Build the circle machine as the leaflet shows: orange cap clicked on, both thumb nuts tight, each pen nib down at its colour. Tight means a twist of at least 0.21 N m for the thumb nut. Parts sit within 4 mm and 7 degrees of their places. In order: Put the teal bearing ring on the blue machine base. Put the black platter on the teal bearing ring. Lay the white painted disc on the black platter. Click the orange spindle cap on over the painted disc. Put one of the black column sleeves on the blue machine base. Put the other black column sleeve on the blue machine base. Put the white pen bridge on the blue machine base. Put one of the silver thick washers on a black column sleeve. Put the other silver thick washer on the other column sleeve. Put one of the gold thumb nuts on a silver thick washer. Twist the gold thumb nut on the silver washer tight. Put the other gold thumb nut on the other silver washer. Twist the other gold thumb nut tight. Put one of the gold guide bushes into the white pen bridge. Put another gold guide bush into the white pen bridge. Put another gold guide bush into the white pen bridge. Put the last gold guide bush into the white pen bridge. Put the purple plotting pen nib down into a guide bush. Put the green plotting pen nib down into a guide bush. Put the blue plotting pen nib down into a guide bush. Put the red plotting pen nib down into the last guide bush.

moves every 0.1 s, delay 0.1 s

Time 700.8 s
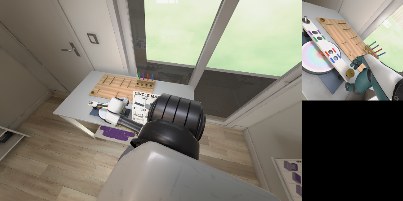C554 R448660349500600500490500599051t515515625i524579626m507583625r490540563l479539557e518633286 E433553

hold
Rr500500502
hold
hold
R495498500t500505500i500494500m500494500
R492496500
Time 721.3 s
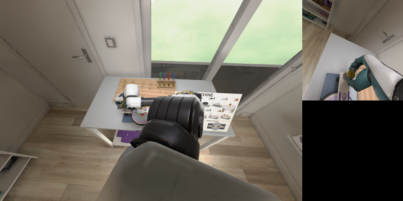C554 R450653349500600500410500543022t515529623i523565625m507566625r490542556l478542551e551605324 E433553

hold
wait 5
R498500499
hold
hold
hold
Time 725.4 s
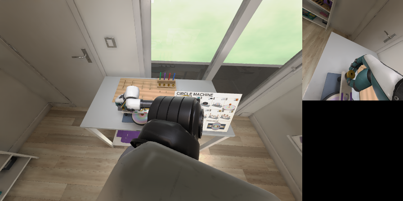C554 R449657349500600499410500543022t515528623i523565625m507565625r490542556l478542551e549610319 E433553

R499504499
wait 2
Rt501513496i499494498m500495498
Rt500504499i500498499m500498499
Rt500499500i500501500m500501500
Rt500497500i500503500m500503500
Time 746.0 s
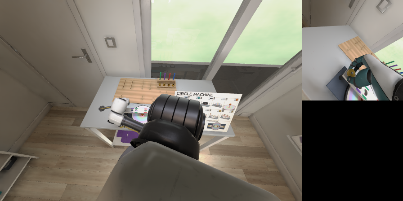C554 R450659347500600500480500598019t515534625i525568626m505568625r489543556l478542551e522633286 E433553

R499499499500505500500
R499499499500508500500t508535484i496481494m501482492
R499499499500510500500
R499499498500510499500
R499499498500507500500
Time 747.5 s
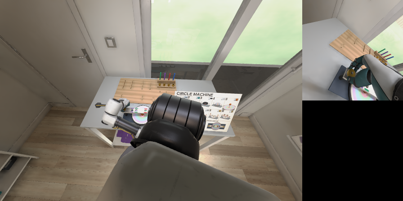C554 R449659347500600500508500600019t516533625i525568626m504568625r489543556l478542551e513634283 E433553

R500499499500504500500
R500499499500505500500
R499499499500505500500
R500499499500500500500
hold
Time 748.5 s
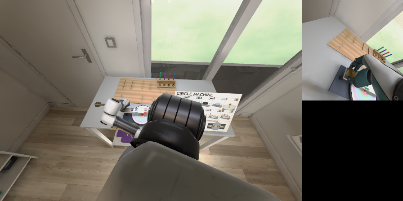C554 R449659348500600500512500599019t517533625i525568626m504568625r489543556l478542551e512634283 E433553

R499498499501512499500
R499498499500511500500
hold
hold
hold
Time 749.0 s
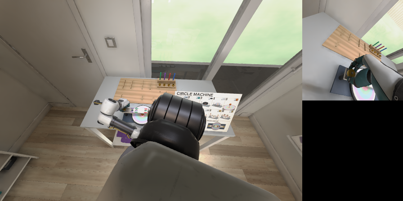C554 R449659347500600500525500597020t516533625i525568626m504568625r489543556l478542551e508634282 E433553

hold
hold
R500498499
R501498499
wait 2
R500498499500505500500
R500498499500508500500
R500498499500510500500
R500498499500510499500
hold
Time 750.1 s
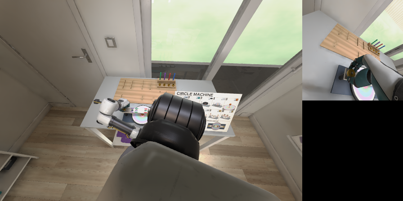C554 R449659348500600500535500594019t515533625i526568626m504568625r489543556l478542551e506634283 E433553

hold
hold
R500498499501505500500
R500498500501508500500
R500498500500510500500
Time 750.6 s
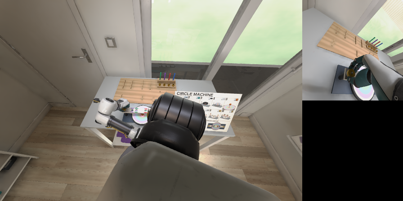C554 R449659348500600500541500591019t514533625i526568626m504567625r489543556l478542551e504633283 E433553

R500498500500509500500t512535484i495480493
R500498499500507500500
hold
hold
R500497499t510527490i496485496m501487495
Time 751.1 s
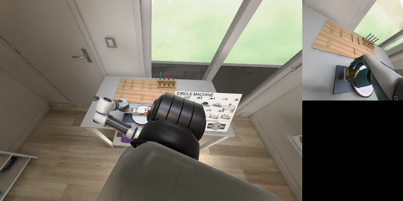C554 R449659348500600500548500588019t514533625i526568626m504567625r489543556l478542551e502633283 E433553

R500495499t504509498i498495499m501495499
R501486500t500499500i500501500m500501500
R503477503500500500500t500497500i500503500m500503500
R513474513501495500500t500496499i500505499m499505499
R524481524500490500500t500483499i499513500m500514500r500498504l501498503
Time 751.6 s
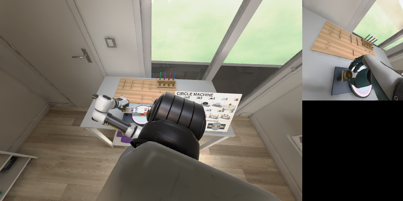C554 R451653350500600500547500589025t514530625i526571626m503570625r489543556l478542551e503633287 E433553

R534487536500489500500t501485499i498507500m502510500r500499503l501497504
R538490543500492500500t501490499i498503500m503503500r500498507l500499503
R538494546500497500500m502498500r500499504l501498503
R536499546500502500500i499499500l501498503
R535505547500508500500r500500502l501499503
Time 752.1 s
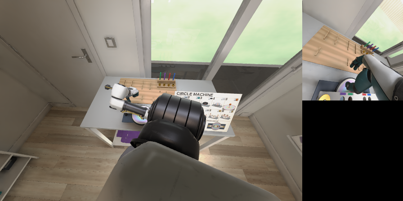C554 R468650370500600500537500593046t515516624i524578626m506577625r490540562l479539556e529622314 E433553

R534509547500513500500
R533512547500517500500r500500502
R533515546500519500500r500500502l500500502
R534517546501519500500
R535517546501517500500
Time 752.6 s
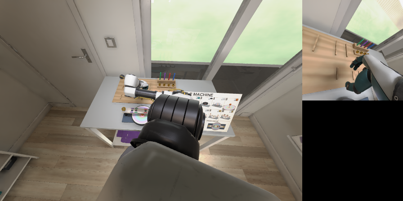C554 R484657392500600499561501579046t515516624i524578626m506577625r490540565l478539559e539606330 E433553

R536516544501514499500
R537515543500512499500
R539514543500509500500
R540512542501505500500
R542511541
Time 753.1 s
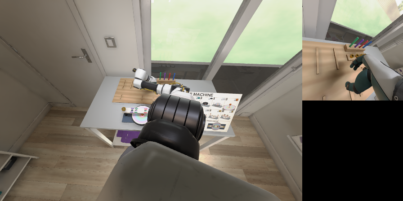C554 R505665416500600499574501567046t515516624i524578626m506577625r490540566l478539560e536601335 E433553

R543509540501498499500
R541506537501496499500
R537505532501494500500
R525507521501495500500
R514509510501496499500
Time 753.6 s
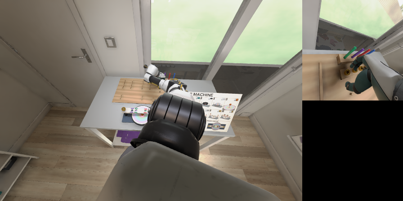C554 R521669431499600500571501570046t515516624i524578626m506577625r490540566l478539560e531599338 E433553

R504507502
R500503498
hold
R499499497500500500500
hold
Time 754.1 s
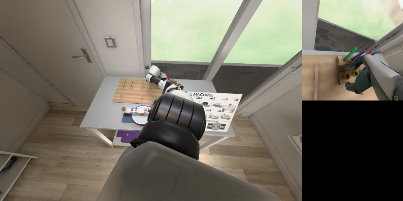C554 R522672432500600500570500572046t515516624i524578626m506577625r490540566l478539560e528600338 E433553

hold
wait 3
R500497497
R500496496
R500496497
hold
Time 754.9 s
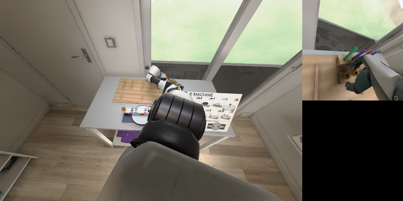C554 R522671432500600500570500572046t515516624i524578626m506577625r490540566l478539560e529600338 E433553

hold
hold
R499506498t500503500i500498500m500499500
R499513498501499500500t501513498i500493499m500494499r500500498l501501498
R499516498t500505500i500497500m500498500r501500500l501500500
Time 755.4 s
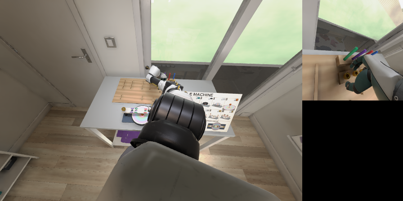C554 R522675432500600500569500572035t515523623i524573625m506574625r490540565l479539559e525602337 E433553

R499512498t501514498i499492499m500493499r500500498l500501498
R499506497500500500500t499496501i500501500m500500501r500500501l500500501
Ri500501500
hold
Rr500500501
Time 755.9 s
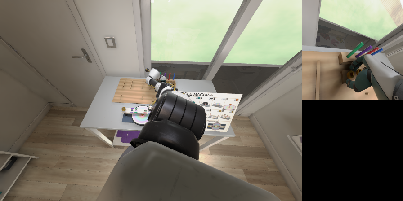C554 R522678432500600500569500572037t515521624i523573625m506573625r490540566l479539559e521603337 E433553

hold
Rt500512500i500489500m500488500
R500497498
Rt500512500i500488500m500488500
Rt501503499i500498499m500498499
Rt501508497i499497499m500498498r500500498l500500498
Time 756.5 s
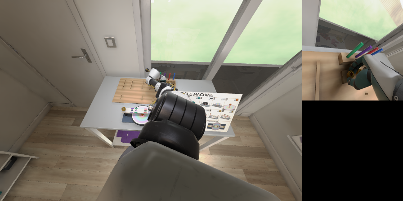C554 R522678432500600500569500572018t514530625i524563626m506562626r490540566l479539559e520603337 E433553

R500497497t502514495i499495498m500495497r500500497l501500497
Rt502515495i499494498m500494497
Rt501514496i499492497m500493497r500500497l501501497
Rr500500497
Ri499492498l500500498
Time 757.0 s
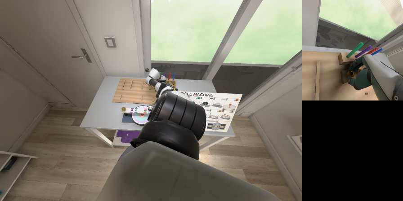C554 R522678432500600500569500572016t515532624i524563625m506562625r490540562l479540556e521603337 E433553

R500491498r500500497l500500498
R500481497
R493475492500502500500r500501497l500501498
R480476484500507500500
R468479474500509500500
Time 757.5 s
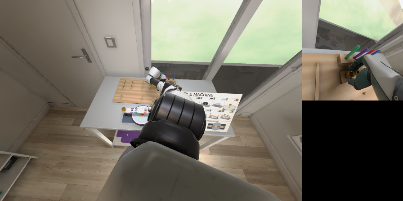C554 R520672431500600500570500571016t515532624i524563625m506562625r490541558l479540553e529601337 E433553

R459478466500509500500r500501498l500501499
R457476461
R458475458499499500500
R461475455499493500500r499502499l500501499
R464476452499489500500
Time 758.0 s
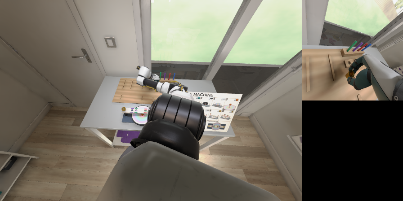C554 R502662414501600501575499566016t515532624i524563625m506562625r490542556l478542551e537601335 E433553

R466478450499485501500
R467480448499482501500
R468483447499480500500
R469485445499479500500
R469488444499478500500
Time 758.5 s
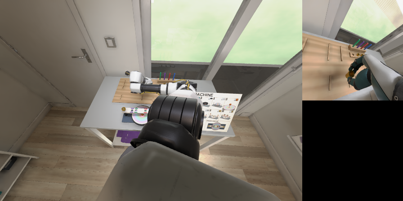C554 R485653388500600501552499585016t515532624i524563625m506562625r490543556l478542551e546598333 E433553

R470490443499478500500
R470493443499480500500
R471495443500481500500
R471498444500482500500
R472501445500483500500
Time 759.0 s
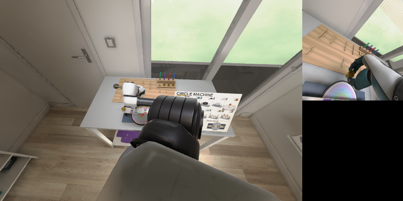C554 R473650364500600500524500597016t515532624i524563625m506562625r490543556l478542551e541620311 E433553

R477504454500487500500
R484507467500491500500
R491507482500494500500
R496506493
R499504499
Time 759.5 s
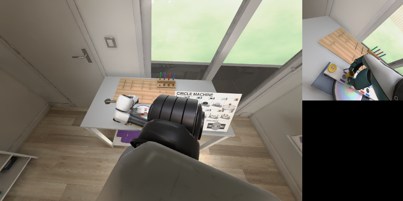C554 R465653348500600501506499600016t515532624i524563625m506562625r490543556l478542551e532631290 E433553

R499502500
R499501499
hold
hold
R499499499
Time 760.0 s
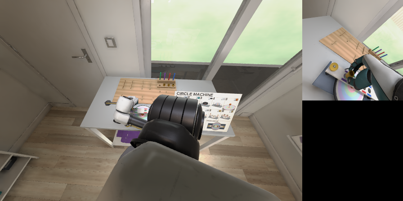C554 R465654348500600500506500600016t515532624i524563625m506562625r490543556l478542551e532631289 E433553

hold
hold
hold
R499499499t503513496i498491497m500494498
hold
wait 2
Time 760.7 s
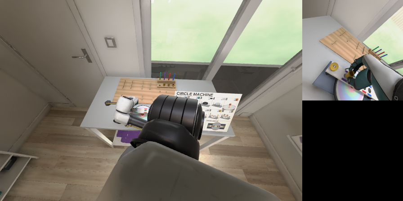C554 R465654348500600500506500600016t516532624i524563625m506562625r490543556l478542551e532631289 E433553

hold
R499500500
hold
hold
hold
